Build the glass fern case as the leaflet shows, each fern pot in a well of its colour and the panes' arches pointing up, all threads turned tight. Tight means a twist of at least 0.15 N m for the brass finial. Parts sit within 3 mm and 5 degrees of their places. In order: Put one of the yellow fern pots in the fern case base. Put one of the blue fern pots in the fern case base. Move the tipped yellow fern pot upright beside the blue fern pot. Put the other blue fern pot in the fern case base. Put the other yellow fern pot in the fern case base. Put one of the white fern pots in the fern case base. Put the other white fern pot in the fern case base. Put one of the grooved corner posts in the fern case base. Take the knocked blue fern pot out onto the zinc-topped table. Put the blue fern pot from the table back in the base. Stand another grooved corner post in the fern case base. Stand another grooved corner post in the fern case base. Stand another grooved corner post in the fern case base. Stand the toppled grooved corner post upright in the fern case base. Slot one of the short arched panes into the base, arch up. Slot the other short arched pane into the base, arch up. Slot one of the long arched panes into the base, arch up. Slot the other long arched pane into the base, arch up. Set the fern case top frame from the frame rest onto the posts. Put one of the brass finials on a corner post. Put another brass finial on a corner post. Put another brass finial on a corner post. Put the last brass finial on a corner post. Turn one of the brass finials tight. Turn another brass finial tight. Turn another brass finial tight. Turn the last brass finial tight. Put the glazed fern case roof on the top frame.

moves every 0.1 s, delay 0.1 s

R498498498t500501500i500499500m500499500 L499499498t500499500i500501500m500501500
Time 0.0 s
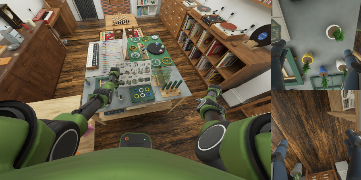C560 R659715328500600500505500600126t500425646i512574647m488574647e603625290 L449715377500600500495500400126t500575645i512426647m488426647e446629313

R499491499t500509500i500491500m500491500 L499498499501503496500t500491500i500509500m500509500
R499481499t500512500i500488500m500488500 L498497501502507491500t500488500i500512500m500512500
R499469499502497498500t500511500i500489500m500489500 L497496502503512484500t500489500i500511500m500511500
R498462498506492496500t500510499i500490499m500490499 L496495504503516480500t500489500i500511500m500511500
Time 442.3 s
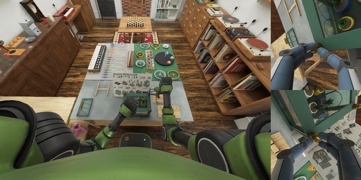C559 R533691353443579522426439528009t500487644i512513645m488512646e553654261 L473691314449579535565561455005t500512643i512492644m488487646e435655238

R492500493500570500500i500497500m500495499 L490500496500569500500t500498500i500497501m500503499
R491501495500569501500i500498500m500496499 L489500498500568500500
R491501497500567501500 L489500500500565500500
R491501499500564501500 L490501502500563501500
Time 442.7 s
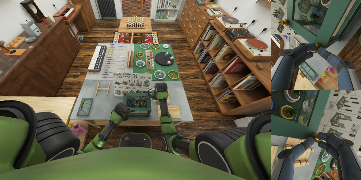C559 R532691352476579556468439572006t500488644i512512646m488511646e552656251 L472690314490579560514561422006t500512644i512492644m488487646e426651225

R491501501500563501500 L491501503500562501500
R492501503500562501500i500498499 L492501505501561501500
R492501504500563501500 L493501506500562500500m500502500
R493501506500566500500 L494501508500564500500
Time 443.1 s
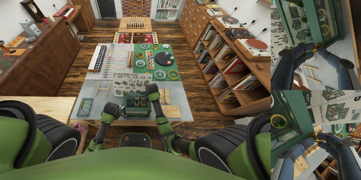C559 R531691352520579558525438575006t500488644i512512646m488511646e550655253 L470691314532579552459561432005t500512644i512490645m488489645e433650216

R494501507500569500500 L496501509500567500500
R496501509500570501500 L497501510501569500500
R498501509500571501500 L499501511501570500500
R500501510501571501500 L502501511501571501500
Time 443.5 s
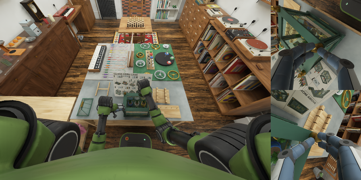C559 R529691353555579528570438536006t500489644i512512646m488511646e544652266 L469691315560579516424562479005t500512644i512490645m488489646e442653226

R502501509501571500500 L504501510501571501500
R504501509501571500500 L506500509501570501500
R506501507501571500500 L508500508500570500500
R508500506501571500500 L509500506500570500500m500503499
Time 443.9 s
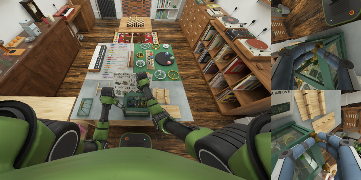C559 R529691355558578479574438474006t500489644i512512646m488512647e540646281 L469691316553579467433562540006t500511644i512489645m488488646e443656244

R508500504501563500500 L510500504500570499500
R507500502501542500500 L511500502501570499500
R504500499 L510500500501562499500
L507500499501541499500
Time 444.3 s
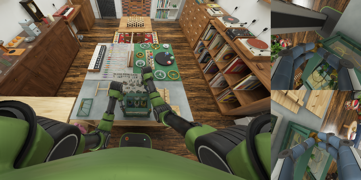C560 R530691356529578445538438431006t500489644i512512646m488512647e541641290 L470691317513578439483562576006t500511644i512489645m488488646e445655255

hold
hold
Rt500504499i500497499m500495498 L500500499500501500500
hold
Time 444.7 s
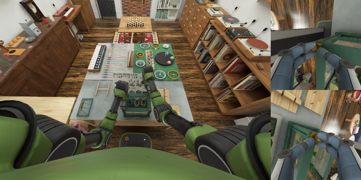C559 R530691356526579444534438429006t500489644i512512646m488512647e542641290 L471691317491579439512562578006t500511644i512488645m488489646e447655258

Rt500506498i500495498m500494497
hold
Rt500503499i500497499m500496499 L500499499t500501500i500501500m500501500
R501499498t500496500i500503500m500503500 Lt500506501i500496501m500495501
R501498498t500490501i500508500m500509500 L500498499t500510501i500492501m500491501
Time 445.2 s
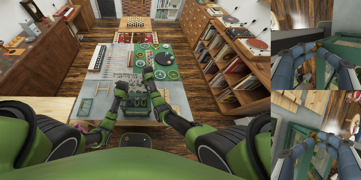C559 R530691356527579445534439429006t500489644i512512646m488511646e541641290 L471691317490578439512562578006t500512644i512488646m488489646e447655258

R501497498500499501500t500489502i500509501m500510501 L500497499501499500500t500509501i500491501m500490501
R500496496505489504500i500508501m500509500 L499495498507488500500t500506501
R499496494512475509500i500504501m500504501 L497495496515475500500m500497500
R499497492519461514500t500499500i500501500m500501500 L496497493523462502500
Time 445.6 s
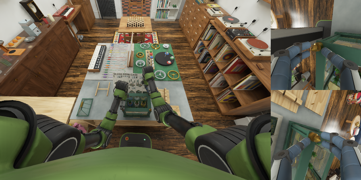C560 R530690356528581448539441430025t500479646i512521646m488521646e542642289 L471690317494581441506559580025t500521645i512480647m488479647e447655257

R500499490521454520500 L496500491528454505500
R502502490520450524500 L497503490530450509500
R504506492517449527500 L499506492529449513500
R505509495512451528500 L501508494526452516500
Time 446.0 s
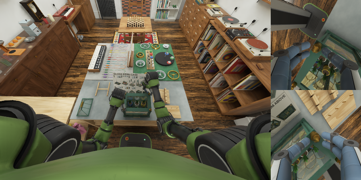C559 R530690354528594479577465447026t500478646i512521646m488521647e547650274 L471690316511593466466536587026t500522646i512479647m488479647e441656242

R505510499508456527500 L503509497522456518500
R504507500504468520500 L503507499516468514500
R502504500502482512500
L500501499503493503500
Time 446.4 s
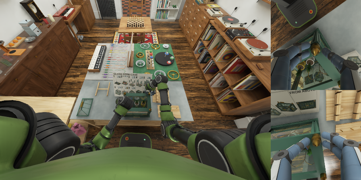C559 R531693354502600499600498494026t500478646i512521646m488521647e551652268 L470693316501600498421502561026t500522646i512479647m488479647e435655236

R499499498
hold
L500499498500500500500
Rt500505500i500496500m500495500 L500500499t500494500i500505500m500505500
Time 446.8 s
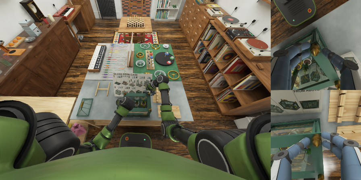C559 R531693354499600500600501497026t500478646i512521646m488521647e552652268 L471693315500600500419500558026t500522646i512479647m488479647e435655237

R501500500 L500500498
R501500500500500499500t500505500i500496500m500495500 Li500505500m500505500
R501500499t500505500i500495500m500495500 L500501497t500497500i500505500m500505500
R501500499t500501500m500495500 Lt500500499i500505500m500505500
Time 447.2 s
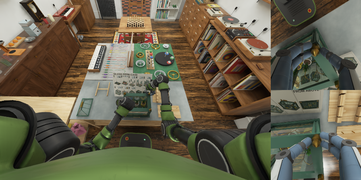C559 R531694354500600499600500497018t500482646i512517646m488517647e552652268 L470693315500600500419500558017t500518646i512483647m488484647e435655236

Ri500495500m500498500 L501501497t500498500i500501500m500501500
R502501499t500504499i500499500m500498499 Lt500491497i500505498m500505498
R502501499t500513495i500494498m500492497 L501501498t500482492i500510495m500511495
R502501499500502500500t500521491i500488495m500486495 L501501498500502500500t500475488i500515493m500516493
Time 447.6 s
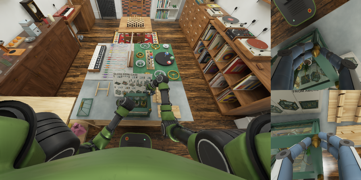C559 R531694354500600499600500497015t500482646i512514647m488514647e552652269 L471694315500600500419500558015t500518646i512486646m488486647e435655236

R502500498500508500500t500524488i500485493m500483493 L501500498500507500500
R502500498501515500500 L501499497500515500500
R502500498501525500500 L501498497500525500500
R502499498501533500500t500522490 L501498497500533500500t500479490
